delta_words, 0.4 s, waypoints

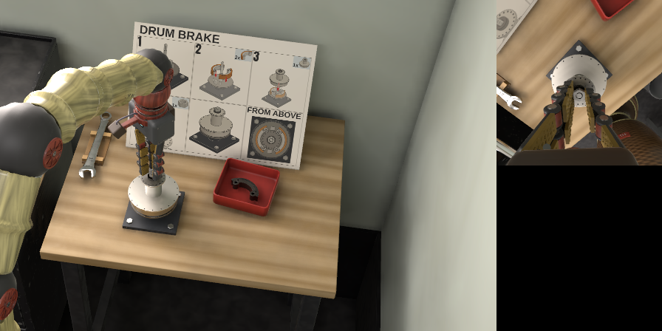R -113 1300 1123, 0 100 0, 64 0 -76, 17. Base. Camera 1447, 5 75 66, 100 -7 0

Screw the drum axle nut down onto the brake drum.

R down 1 cw 54 close 6 B500500500
